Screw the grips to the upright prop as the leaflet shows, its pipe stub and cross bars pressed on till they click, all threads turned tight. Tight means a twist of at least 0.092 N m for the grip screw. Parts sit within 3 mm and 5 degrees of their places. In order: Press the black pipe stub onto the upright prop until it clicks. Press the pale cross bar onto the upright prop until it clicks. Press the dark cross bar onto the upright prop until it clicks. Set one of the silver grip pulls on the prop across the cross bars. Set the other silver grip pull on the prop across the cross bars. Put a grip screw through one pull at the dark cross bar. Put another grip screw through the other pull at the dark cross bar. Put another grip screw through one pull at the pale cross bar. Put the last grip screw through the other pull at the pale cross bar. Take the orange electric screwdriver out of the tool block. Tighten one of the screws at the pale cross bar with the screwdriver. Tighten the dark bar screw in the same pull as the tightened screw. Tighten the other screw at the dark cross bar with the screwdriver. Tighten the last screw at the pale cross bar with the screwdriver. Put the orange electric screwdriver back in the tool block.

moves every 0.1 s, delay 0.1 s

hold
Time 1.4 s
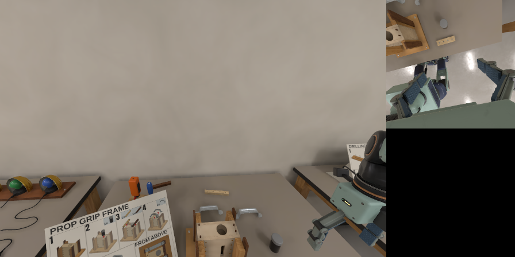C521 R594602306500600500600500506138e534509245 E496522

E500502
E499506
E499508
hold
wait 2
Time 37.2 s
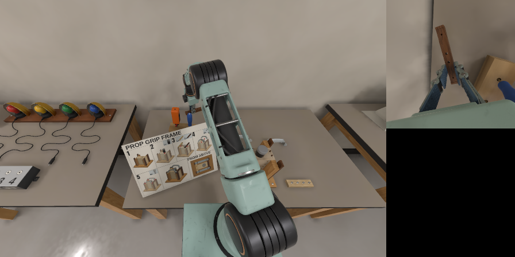C550 R498660429503597525540522411021e507550338 E500550

R534471466498488499500
R536473465498488499500
R536475464499488500500
R536476463499488500500
R537477463499487500500
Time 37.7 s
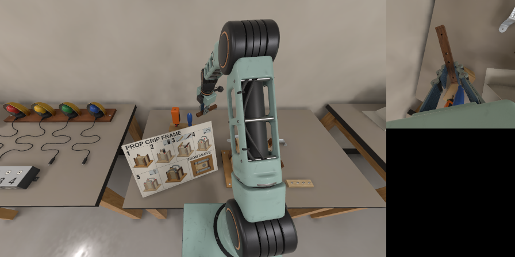C550 R516645410497597525558522422021e522526324 E500550

R537479463499487500500
R537480464499487500500
R537481463498487499500
R538481462498487499500
R538482462499487500500
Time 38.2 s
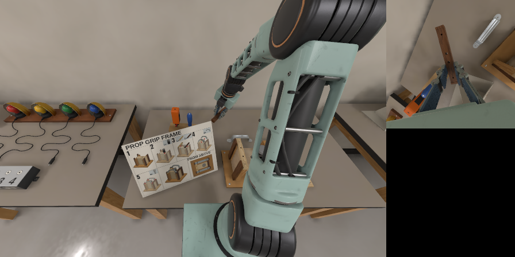C550 R538633387492597523577521440021e540509303 E500550

R538483462499487501500
R538484462499487500500
R538485462499487500500
R538486462499487500500
R539487461499486500500
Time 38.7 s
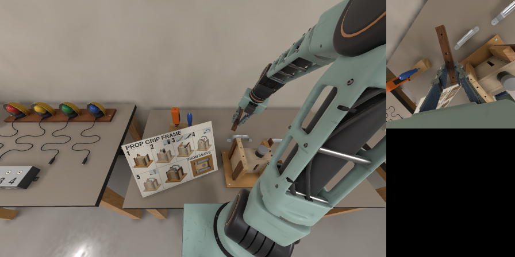C550 R558624366486597521589521461021e547503285 E500550

R540489461499486500500
R539490461499487500500
R539492461499487500500
R539495461500486499500
R540499461500486499500
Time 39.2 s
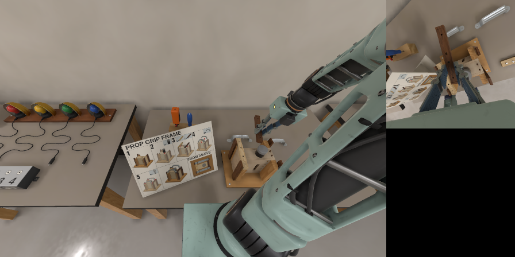C550 R579619345482597517597521485021e548501276 E500550

R538505462499487500500e517503494
R533518467499489500500
R526529474499491500500
R514529487
R505521496
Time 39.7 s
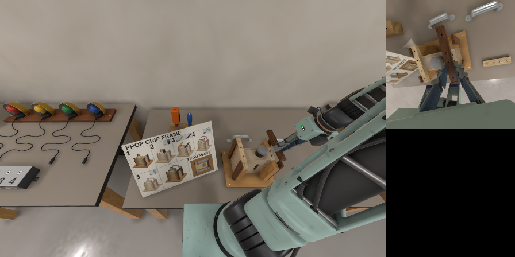C550 R594628329478597513598522502021e557503275 E500550

R500510500
R499503500500500499500
hold
hold
hold
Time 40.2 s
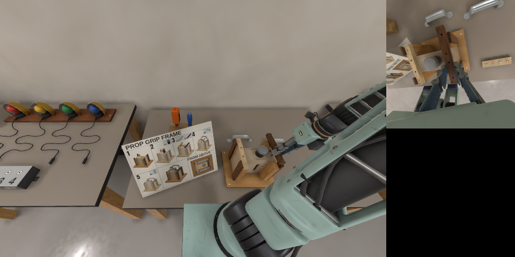C550 R594632329479597512598521502021e561505277 E500550

R500500500
R499501499500500499500
R498501498500500498500
R498501498500501498500
R498501498500501498500
R499501498500500498500
R498501498500500498500
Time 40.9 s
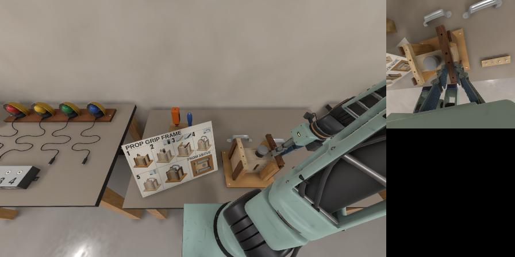C550 R593633328482598513598517502021e558504276 E500550

R498501498500501498500
hold
R499501498500500498500
R498502498
R498503499501500498500
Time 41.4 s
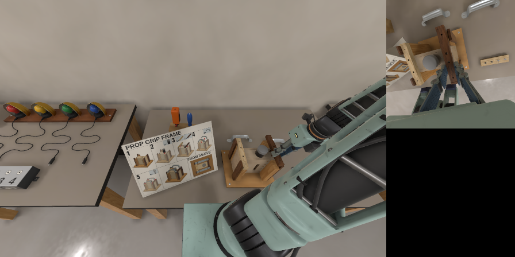C550 R593633327486598513599514501021e557503275 E500550

R499504499
R500505499
R500505500
R500505500
R500505500
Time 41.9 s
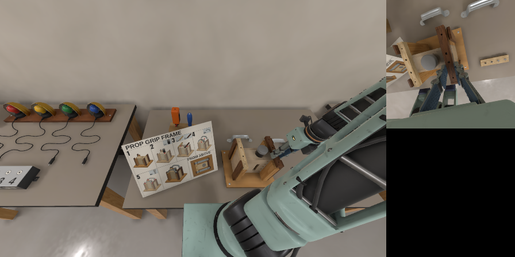C550 R592635327487598513599513501021e557503275 E500550

R500506500
R500506500
R500506500
R499506500
R499505500
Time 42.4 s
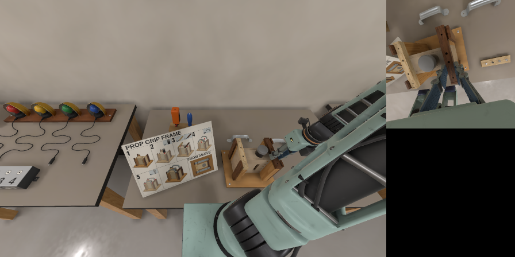C550 R592639327487598513599513501021e559504277 E500550

R500505500
R500508500
R500510500
R499512500
R499514500
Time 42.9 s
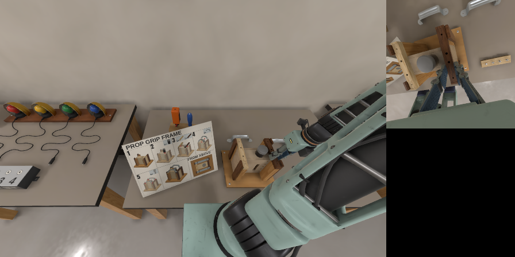C550 R593640327488598514599512501021e560504278 E500550

R499515500499500501500
hold
R500508500
R500506500
hold
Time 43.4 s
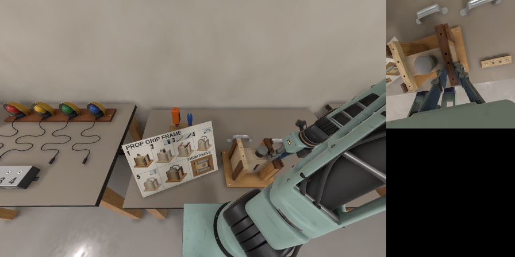C550 R593642327489598513599511501022e561505278 E500550

hold
hold
R500502500
R500498500
hold
R500497500
hold
hold
R500500500500500500500
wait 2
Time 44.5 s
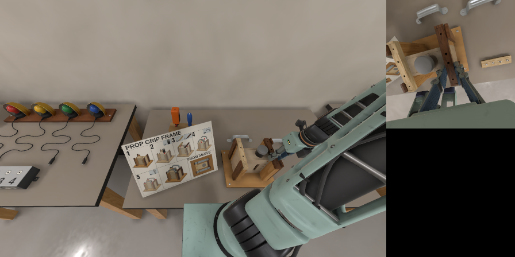C550 R592642327490599513599510501022e560505278 E500550

hold
R500500500500500501510
R500500500500500501507
hold
hold
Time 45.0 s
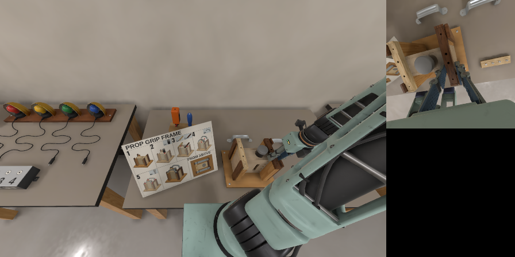C550 R592642327489599513599510501031e560505278 E500550

hold
hold
R500486500500500502500
R500471500
R501459501500501500500
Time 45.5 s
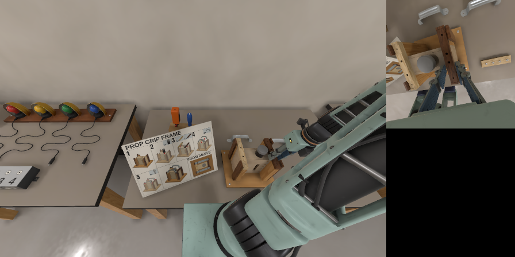C550 R592637327487598514599513501029e559504277 E500550

R502454503499503500500
R508458509499509500500
R514469516499514500521
R517482520498517500500
R518492521498518499500
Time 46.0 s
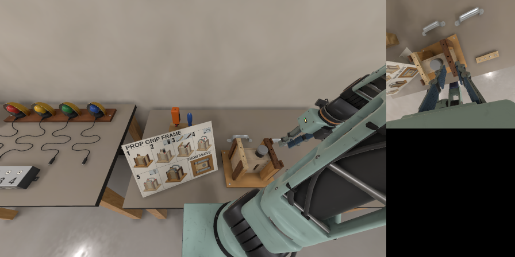C550 R597616333491599514598512482038e549501273 E500550

R518499520498518499500
R517503520498518499500
R518505520498518499500
R518506520499518499500
R518508519499518499500
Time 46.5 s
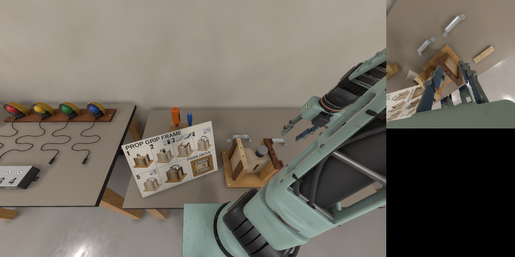C550 R607618344496599512586509450050e557504281 E500550

R517509520499518499500
R517511520498518499500
R517512520498518500500
R518514520499518500500
R518514519499518500500
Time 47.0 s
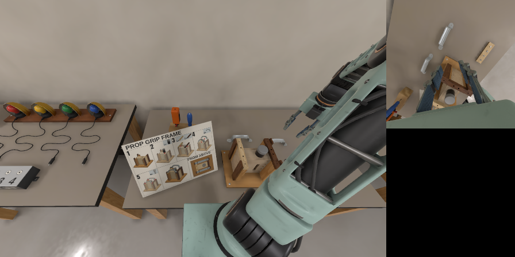C550 R616623353499600509566507426050e563509290 E500550

R517516519498518500500
R517518520498518500500
R517519520499517500500
R518520519499518500500
R518524520499518500500
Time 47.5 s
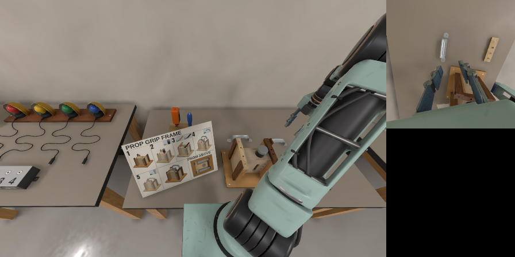C550 R626633364501600505538504407050e570520303 E500550

R517527520499517500500
R517533520499517500500
R516538519499517501500
R513543514500513500500
R508543509500508500500
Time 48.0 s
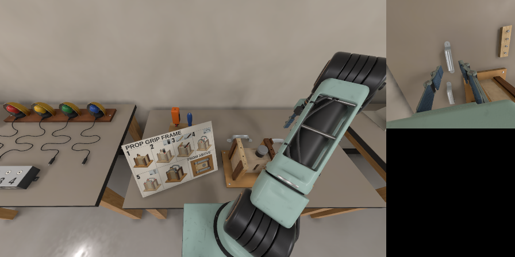C550 R635653374500600501504501400050e579542319 E500550

R504533504
R502521501501501499500
R500509500
R499503500
hold
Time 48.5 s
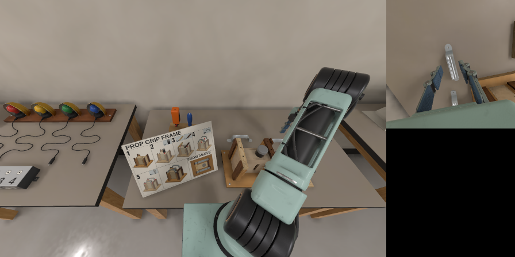C550 R636663376500600501501501400050e581548322 E500550

hold
hold
R500510499499500500500
R499519499499501500500e505512503
R499525499499501500500e506514503
R500523500
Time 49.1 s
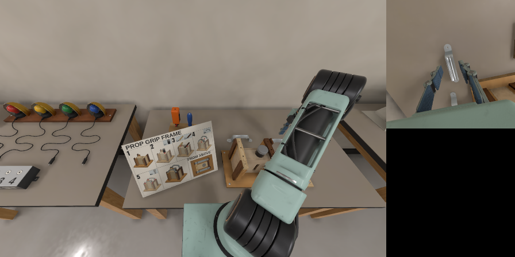C550 R636667375500600501500501400050e582550323 E500550

R499520500
R500514500
R500507500
hold
hold
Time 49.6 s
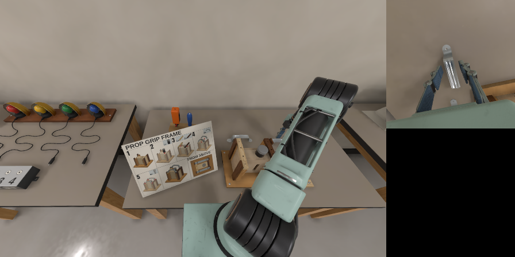C550 R636676375500600500500500400050e584556325 E500550

hold
R500500500500500500460
R500500500500500500460
R500500500500500500460
R500500500500500500460
R500500500500500500470
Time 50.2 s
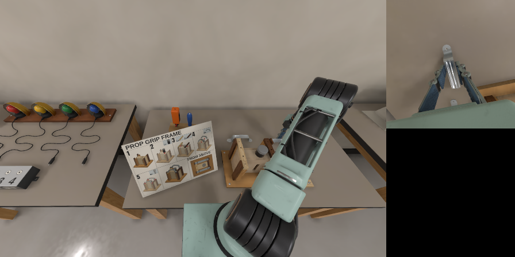C550 R636676375500600500500500400025e584556325 E500550

hold
hold
hold
R500488500
R499475499
R495461497
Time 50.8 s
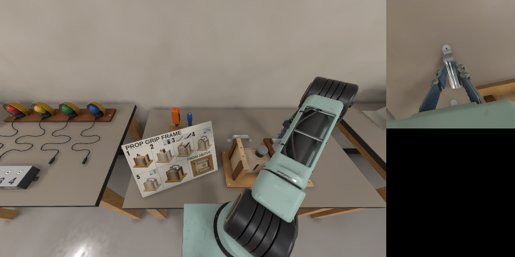C550 R636675375500600500500500400025e583555324 E500550

R489454495
R483452493
R477455490
R473458487
R470460486
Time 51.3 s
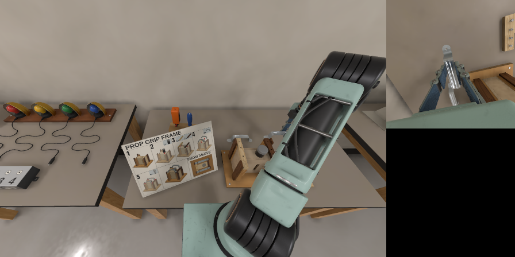C550 R629651372501600501500501400025e575536318 E500550

R467462485
R466465484
R464468483
R462470482
R460472482
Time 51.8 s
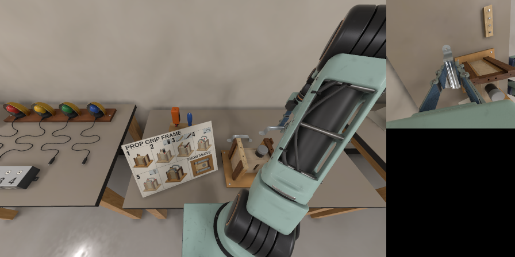C550 R611632364501600501500501400025e560517306 E500550

R459475481
R457480480
R457485480
R461498482
R468510485
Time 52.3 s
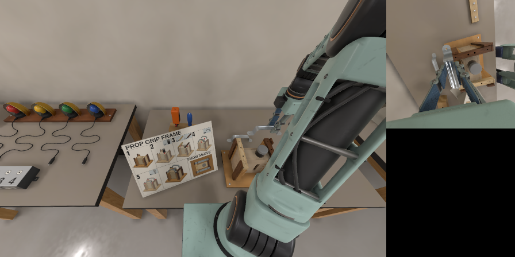C550 R586619353501600501500501400025e544503288 E500550

R481516492
R493515498
R499510500
R501503500500500501500
hold
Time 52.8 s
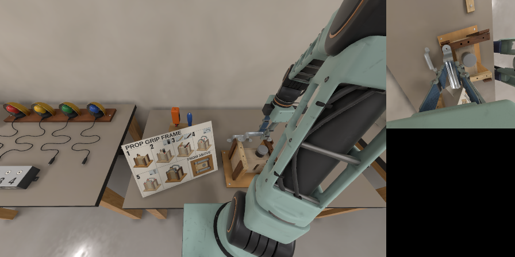C550 R579626350500600500500500400025e543503288 E500550

hold
hold
R500500500
R500501500499500500500
R500503500498501500500
R500503500498501500500
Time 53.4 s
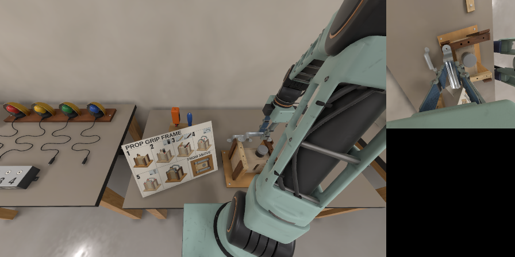C550 R579626350500600500500500400025e543504289 E500550

R501503500498500500500
R501503500
R500504501499500500500
R499505500
R500506500
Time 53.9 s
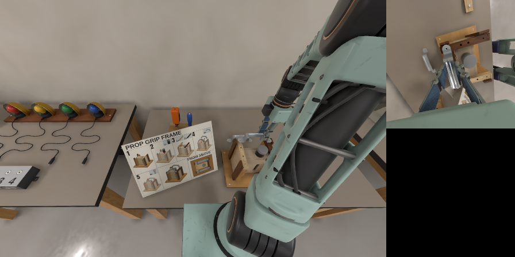C550 R580628350500600496499496400025e544505292 E500550

R500506500
R500505500
R500505500
R500500500
hold
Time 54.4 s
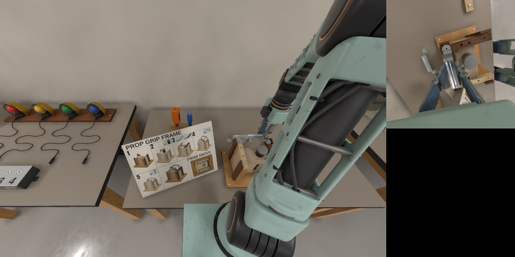C550 R580630350500600496499496400025e545505293 E500550

hold
hold
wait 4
R500500501
R500501502
hold
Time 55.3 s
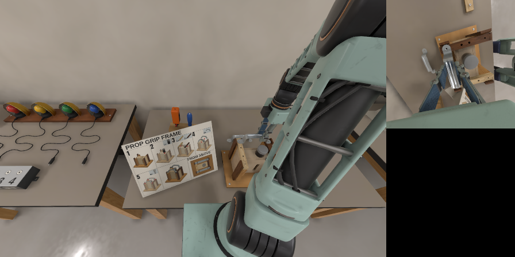C550 R580630350500600496499496400025e544505293 E500550

R500501502
hold
hold
hold
hold
R500501499503500500500
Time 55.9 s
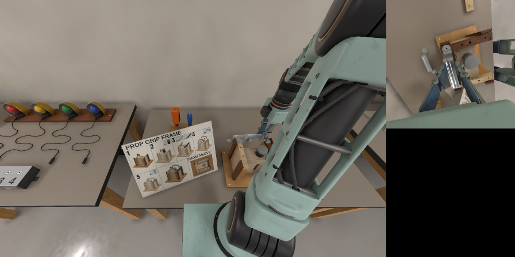C550 R580630351500600496499496400025e545506294 E500550

R500501498505500500517
R500501498
hold
R500500500
hold
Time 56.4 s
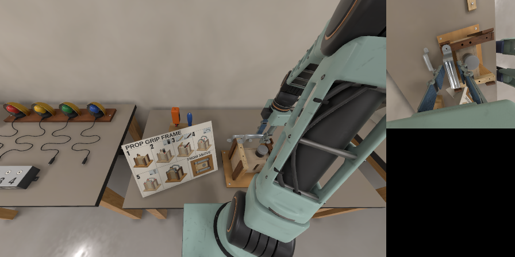C550 R579630350500600500500500400042e544505291 E500550

hold
R500488500
R501475503
R505467514
R509467525500499500500
